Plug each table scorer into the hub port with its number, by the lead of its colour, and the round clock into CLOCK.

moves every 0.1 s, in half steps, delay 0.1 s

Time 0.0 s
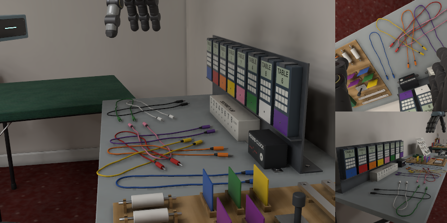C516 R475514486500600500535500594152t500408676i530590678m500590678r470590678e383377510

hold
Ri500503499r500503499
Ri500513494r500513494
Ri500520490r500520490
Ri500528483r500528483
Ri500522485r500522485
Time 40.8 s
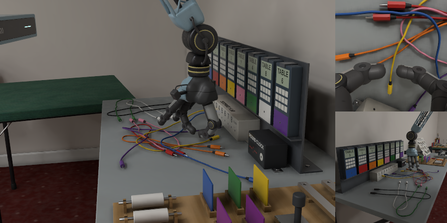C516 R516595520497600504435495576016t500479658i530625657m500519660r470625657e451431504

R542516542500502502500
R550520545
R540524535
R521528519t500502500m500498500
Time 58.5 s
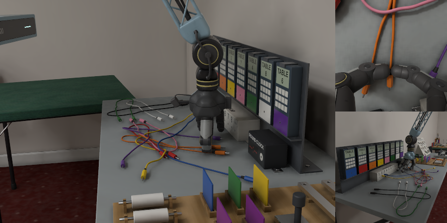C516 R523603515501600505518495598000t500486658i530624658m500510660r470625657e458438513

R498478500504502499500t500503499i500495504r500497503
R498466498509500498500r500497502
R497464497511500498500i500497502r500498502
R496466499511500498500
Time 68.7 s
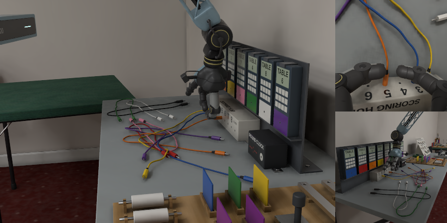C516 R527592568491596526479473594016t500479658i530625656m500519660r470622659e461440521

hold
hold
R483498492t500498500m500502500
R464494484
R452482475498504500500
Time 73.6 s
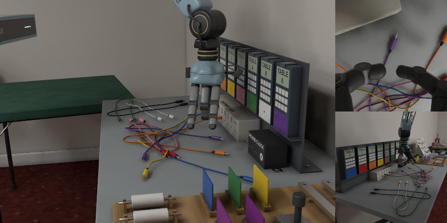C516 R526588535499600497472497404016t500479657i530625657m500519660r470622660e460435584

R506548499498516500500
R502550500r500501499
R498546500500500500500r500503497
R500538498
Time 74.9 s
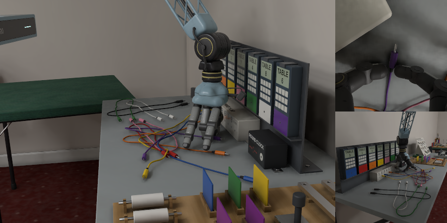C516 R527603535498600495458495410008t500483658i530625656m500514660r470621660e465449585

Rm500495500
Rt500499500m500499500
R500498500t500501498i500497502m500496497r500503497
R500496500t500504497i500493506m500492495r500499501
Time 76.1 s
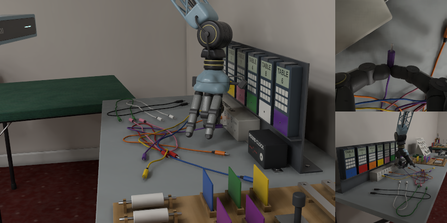C516 R528594535495599488458487410000t500486657i530608669m500508659r470604673e462447593

Ri500492505m500495497
Rt500505498i500494503m500494497
R498500500
R486500497
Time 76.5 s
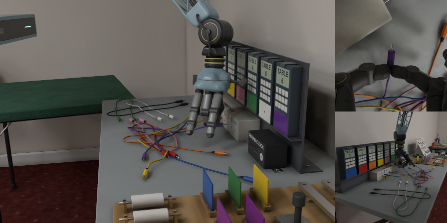C516 R528593535494599487458486410000t500486657i530599675m500508660r470603673e461447594

R470502496t500504498i500498501
R446506493
R431512489502498500500
R442516492
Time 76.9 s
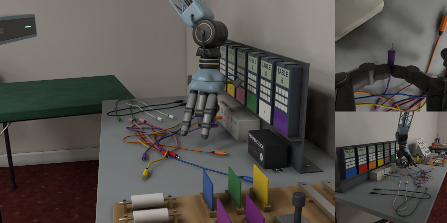C516 R522594534494599487458486410000t500487657i530596676m500508660r470603673e460444594

R464520494502500500500
R482526498
R489530496
R494530499
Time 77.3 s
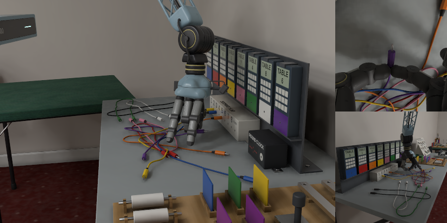C516 R513598533495599489458487410000t500487657i530596676m500508660r470603673e460441591

R498526500t500503498i500499500m500495497r500504498
R500514500t500501499m500498499r500501499
Rt500499500i500500501m500501500r500501500
Ri500500501r500499501
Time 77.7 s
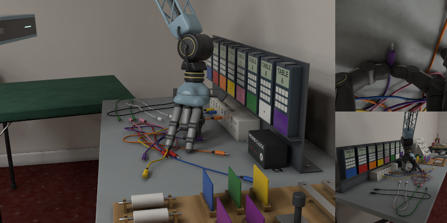C516 R513603533494599488458487410000t500487657i530596676m500509660r470604673e462445591

Rt500499500m500501500r500496503
Rt500498500i500501499m500502500
R498502500502500498500t500496500i500502499m500505500r500502499
Rt500493500i500510494m500509500r500510494
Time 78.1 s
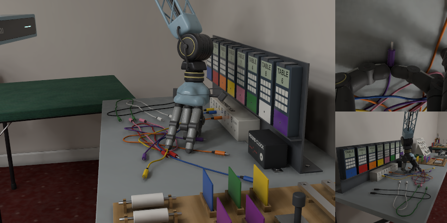C516 R513603533494599488459487410001t500486658i530596676m500510660r470601675e462445591

Rt500492500i500519488m500510500r500514490
Rt500492501i500521486m500507500r500516488
Rt500493501i500517488r500514490
Rt500494501i500511491r500514488
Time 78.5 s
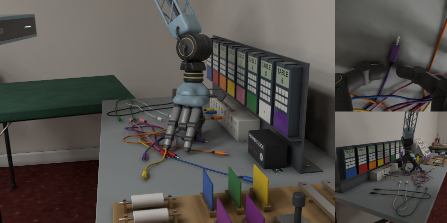C516 R512603533495599489458488410017t500479657i530613666m500519660r470612667e462444590

Rr500508493
Rt500496502i500503497r500504496
hold
Rt500498502i500501499
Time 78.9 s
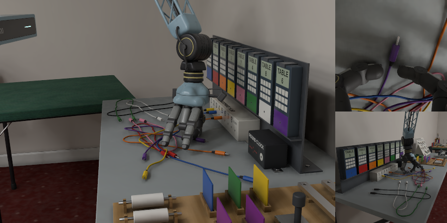C516 R512603533495599489458488410022t500475657i530623658m500521660r470624657e462444590

hold
R500500500t500501501m500499500
R500486500500496500500
R500472502500488500500t500503499i500498502m500496498r500499502e490480508
R495468503500466500500t500506498i500494505m500492497r500496503e488464498
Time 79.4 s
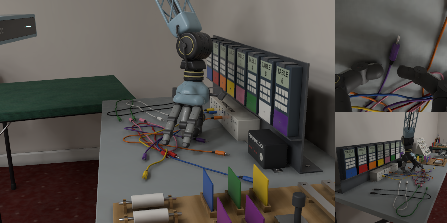C516 R513601533495599489460488409021t500475658i530624657m500520660r470624657e461443589

R491478506500440500500t500508496i500493506m500489495r500493506
R489488506500424500500t500502501i500502498m500502502r500501499
R487494505502418500500m500505503
R488496508502418500500
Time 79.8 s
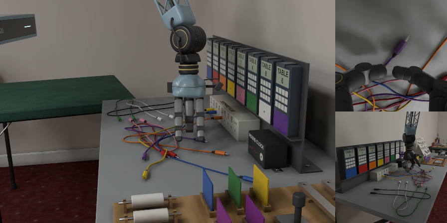C516 R511597534500599488503488401010t500480657i530621660m500514658r470622659e459434585

R489496506502418500500
R489498506502416500500
R486498507502416500500
R488498508502418500500
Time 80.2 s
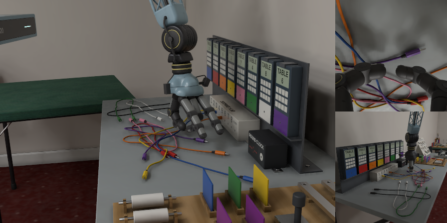C516 R509596536506599491560489420015t500479658i530624657m500518660r470624657e459425571

R489496506502418502500
R489498506502418502500
R489498506502418502500
R489498506502418502500
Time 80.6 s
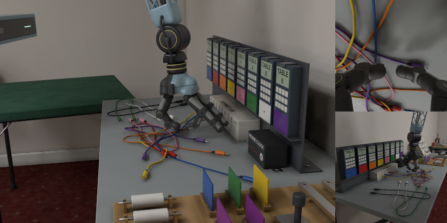C516 R506596537508600496594491468015t500479658i530624657m500518660r470624657e457421556

R489498506502416502500
R488498508502416502500
R489498506502418502500
R489498506500418502500
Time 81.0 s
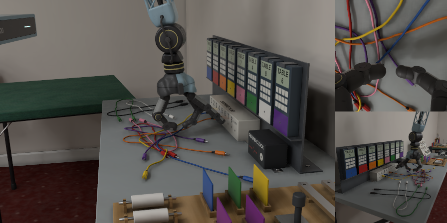C516 R504596539507600502596492529015t500479658i530624657m500518660r470624657e456419543

R489500506500418502500
R490500508500422502500
R491500506500430502500
R493498505500446502500
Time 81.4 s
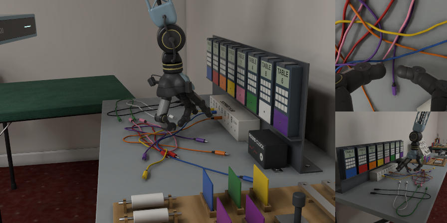C516 R502595540504600504564494577015t500479658i530624657m500518660r470624657e455419533

R495498503500466500500
R498500502500484500500
hold
hold
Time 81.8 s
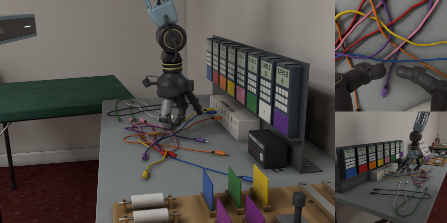C516 R501595541503600505545494589015t500479658i530624657m500518660r470624657e454419529

hold
R517502489
R536506477500502500500
R555512463
R564516456500504500500
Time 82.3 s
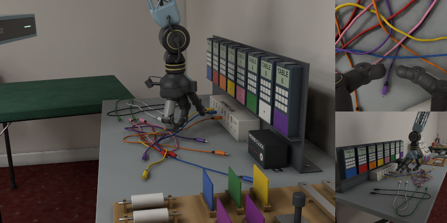C516 R504596539503600505546494589015t500479658i530624657m500518660r470624657e455421528

R552524466
R531528480500502500500t500503500m500499500
R511530494t500506500m500495500
R502526498
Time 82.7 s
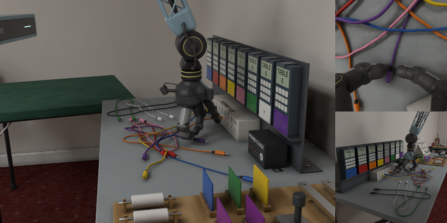C516 R514601532502600505547495588015t500479658i530624657m500518660r470624657e458430522

R500516502t500505500m500495500
R500506502m500495500
Rt500502501m500495500
Rt500500499i500499501m500495497r500500501
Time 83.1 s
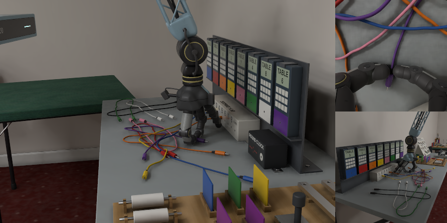C516 R515604532502600505547495588003t500486657i530624657m500513660r470624657e459432522

R500504502t500507495i500496504m500485490r500495505
R500500502t500515490i500493506m500474481r500493506
R498492500502500498500t500516491i500492506r500491508
R498484500504500499500t500513493i500492506m500480487r500492506
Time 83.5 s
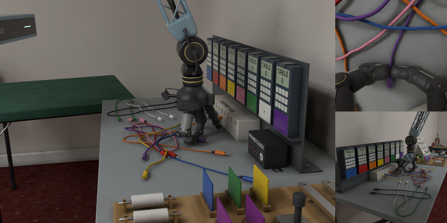C516 R515604532502600505547495588000t500487656i530621660m500508658r470621661e459432523

R498472500507500497500t500511494i500492506m500482489r500492506
R498464500507500495500t500508496i500492505m500486493r500492506
R496464499509500496500i500492505m500487493r500492505
R494470501509500496500t500508496i500492505r500495503
